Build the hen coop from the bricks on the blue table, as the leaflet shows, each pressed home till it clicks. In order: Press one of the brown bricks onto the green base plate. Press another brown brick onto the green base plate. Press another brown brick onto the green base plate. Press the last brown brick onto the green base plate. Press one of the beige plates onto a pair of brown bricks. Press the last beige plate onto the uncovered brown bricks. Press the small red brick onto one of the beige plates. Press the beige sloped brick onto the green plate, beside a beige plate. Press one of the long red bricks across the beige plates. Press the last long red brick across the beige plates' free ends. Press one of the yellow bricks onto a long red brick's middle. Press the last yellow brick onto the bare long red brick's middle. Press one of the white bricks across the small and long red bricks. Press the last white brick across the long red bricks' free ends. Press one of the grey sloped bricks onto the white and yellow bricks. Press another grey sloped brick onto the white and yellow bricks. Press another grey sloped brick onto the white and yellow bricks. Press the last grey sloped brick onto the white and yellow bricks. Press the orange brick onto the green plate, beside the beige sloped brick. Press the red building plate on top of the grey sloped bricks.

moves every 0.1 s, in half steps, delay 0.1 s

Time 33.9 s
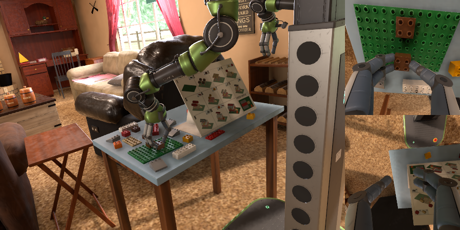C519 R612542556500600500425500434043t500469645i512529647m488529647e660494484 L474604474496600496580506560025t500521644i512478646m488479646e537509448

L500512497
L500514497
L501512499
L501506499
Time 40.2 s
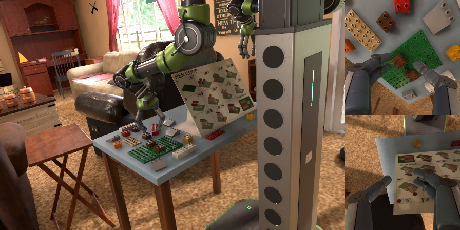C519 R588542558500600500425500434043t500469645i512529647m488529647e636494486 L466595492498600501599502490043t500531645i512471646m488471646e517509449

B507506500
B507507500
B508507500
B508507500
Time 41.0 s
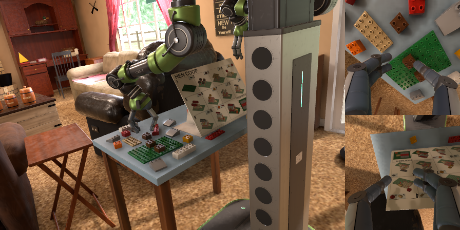C519 R580542559500600500425500434043t500469645i512529647m488529647e627494487 L458595493498600501599502490043t500531645i512471646m488471646e509509450

B508508500
B508508500
B508507500
B508507500
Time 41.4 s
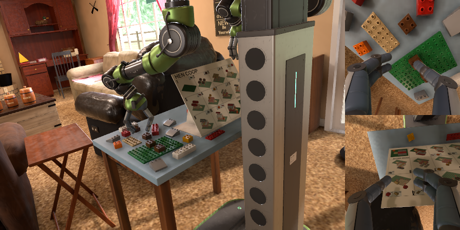C519 R575542559500600500425500434043t500469645i512529647m488529647e623494488 L453595493498600501599502490043t500531645i512471646m488471646e504509450

B507507500
B507507500
B507506500
B506506500
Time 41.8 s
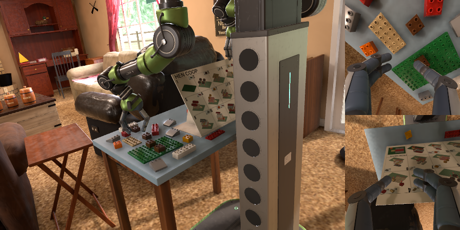C519 R571542560500600500425500434043t500469645i512529647m488529647e618494488 L449595494498600501599502490043t500531645i512471646m488471646e500509451

B505505501
B505505501
B505504500
B504504499
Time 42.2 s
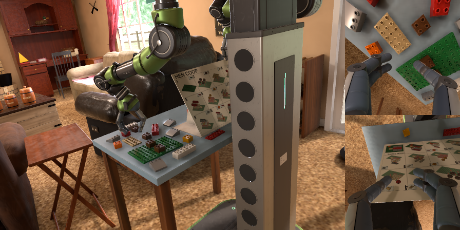C519 R568542560500600500425500434043t500469645i512529647m488529647e615494489 L446595494498600501599502490043t500531645i512471646m488471646e497509451

B503503500
B503502500
B502502500
hold
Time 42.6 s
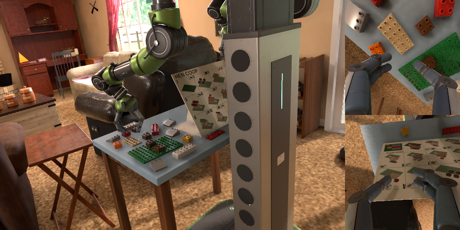C519 R566542560500600500425500434043t500469645i512529647m488529647e614494489 L444595494498600501599502490043t500531645i512471646m488471646e495509451

hold
hold
hold
hold
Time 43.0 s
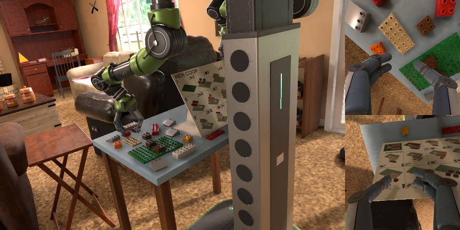C519 R566542560500600500425500434043t500469645i512529647m488529647e614494489 L444595494498600501599502490043t500531645i512471646m488471646e495509451

hold
hold
hold
hold
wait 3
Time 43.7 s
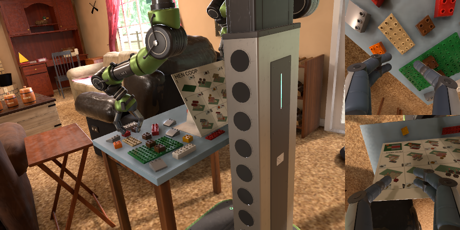C519 R566542560500600500425500434043t500469645i512529647m488529647e614494489 L444595494498600501599502490043t500531645i512471646m488471646e495509451

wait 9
L513498512502512504500
L524498528503528506500
L541500550503552506500
L550504564500570503500
L554512568497584500500
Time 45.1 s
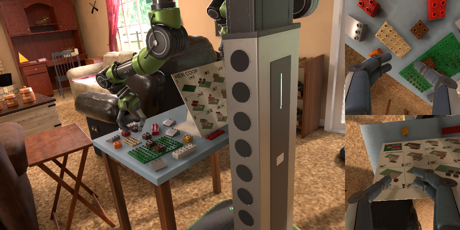C519 R566542560500600500425500434043t500469645i512529647m488529647e614494489 L448595500495600503595505471043t500531645i512471646m488471646e495509451

L549518562496586496500
L535522544496574493500
L521520528494556492500
L510514512497532494500
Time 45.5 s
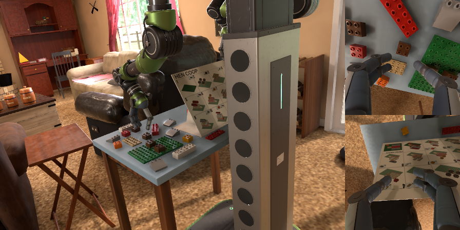C519 R566542560500600500425500434043t500469645i512529647m488529647e614494489 L456598509498600501571502430043t500531645i512471646m488471646e490509457

L504506504497516497500
hold
hold
hold
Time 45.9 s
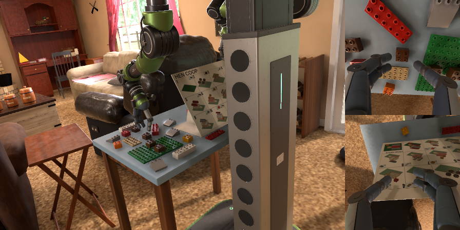C519 R566542560500600500425500434043t500469645i512529647m488529647e614494489 L457599510500600500563500422043t500531645i512471646m488471646e489508459

L501514501501498501500
L502528504503496500500
L503540503
L501540501
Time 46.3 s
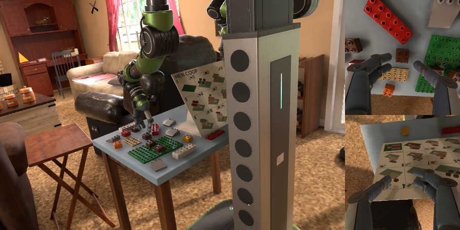C519 R566542560500600500425500434043t500469645i512529647m488529647e614494489 L457602511500600500564500423043t500531645i512471646m488471646e488508460

L501532499
L499522499
hold
hold
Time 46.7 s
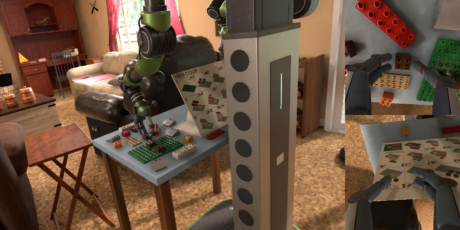C519 R566542560500600500425500434043t500469645i512529647m488529647e614494489 L457608511500600501564500424043t500531645i512471646m488471646e487508463

L501500499
Lt500497500i500503500m500503500
Lt500489500i500511500m500511500
Lt500489500i500511500
Li500507500m500507500
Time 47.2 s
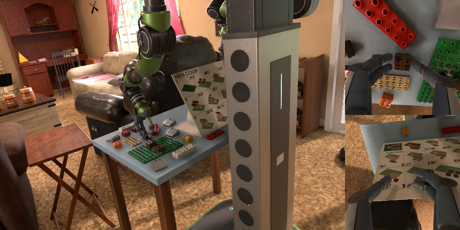C519 R566542560500600500425500434043t500469645i512529647m488529647e614494489 L457608511500600501564501424031t500524645i512477646m488477646e487508463

Lt500493497i500505498m500505498
Lt500480491i500515494m500514494
Lt500470484i500524490m500523490
Li500524490m500524490
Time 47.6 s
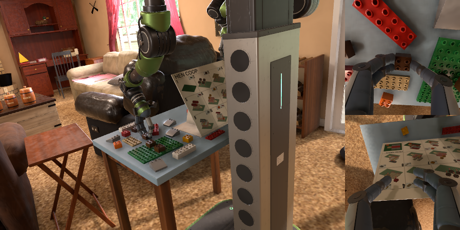C519 R566542560500600500425500434043t500469645i512529647m488529647e614494489 L457608511500600501564501424026t500521644i512478646m488478646e487508463

Lt500471486i500526490m500526490
Li500526489
hold
hold
L500486500
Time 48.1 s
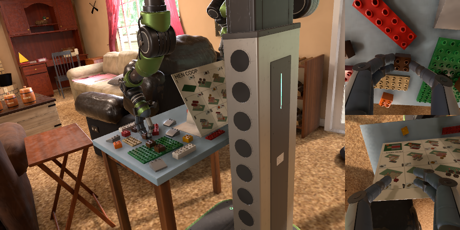C519 R566542560500600500425500434043t500469645i512529647m488529647e614494489 L457608511500600501564501424025t500520644i512478646m488478646e487508463

L500472500
L501458499501502501500
L501456493503502503500
L496460472507506507500
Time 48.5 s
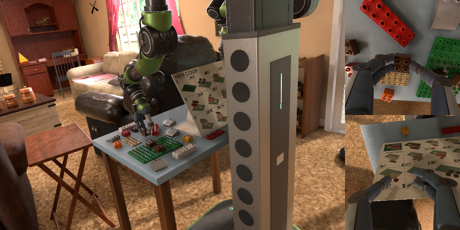C519 R566542560500600500425500434043t500469645i512529647m488529647e614494489 L457602511499600502564502423025t500520644i512478646m488478646e489508459

L494468445510508510500
L487480417512508511500
L486488399510508512500
L482500387507506510500
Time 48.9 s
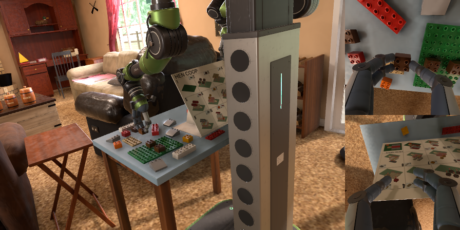C519 R566542560500600500425500434043t500469645i512529647m488529647e614494489 L455598499494599508560510421025t500520644i512478646m488478646e498509447

L484506386
L485516393497500500500
L487522408493498496500
L491526439491496495500
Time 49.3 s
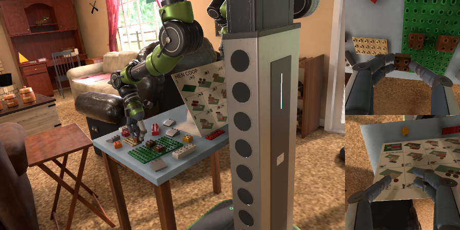C519 R566542560500600500425500434043t500469645i512529647m488529647e614494489 L452600481493599509559511420025t500520644i512478646m488478646e507507441

L495526468491496495500
hold
L500508497496498499500t500473487m500526489
hold
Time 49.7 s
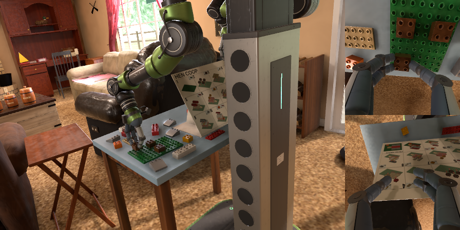C519 R566542560500600500425500434043t500469645i512529647m488529647e614494489 L452603476496600505561507421025t500520644i512478646m488478646e506508443

hold
hold
L500506500
L500512500
L500514500
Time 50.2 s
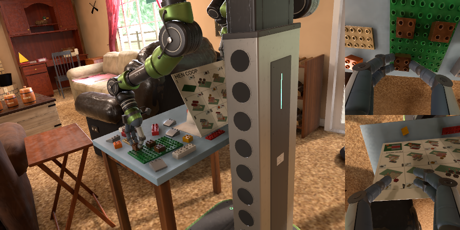C519 R566542560500600500425500434043t500469645i512529647m488529647e614494489 L452604476496600505561506421025t500520644i512478646m488478646e506508444

L500512500
L501506501
hold
L501500501
